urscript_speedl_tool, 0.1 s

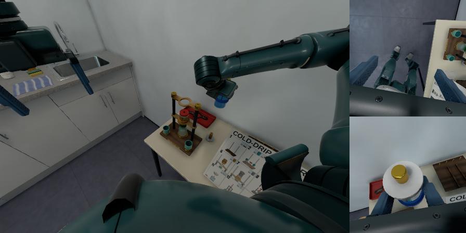R 201 265 406, 56 64 53, 68 0 -73, 49. L -258 153 212, 0 100 0, 79 0 61, 110. Base. Head -18 45. Camera 666, 0 71 71, 100 0 0

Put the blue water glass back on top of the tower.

speedl(in_tool([0.021, -0.065, -0.088, 0.48, 0.00, -0.40]), a=5) # right
rq_move(152) # right
speedl(in_tool([0.000, 0.000, 0.000, 0.00, 0.00, 0.00]), a=5) # left
rq_move(0) # left
set_base([0.000, 0.000, 0.00])
set_head([0.00, 0.00])
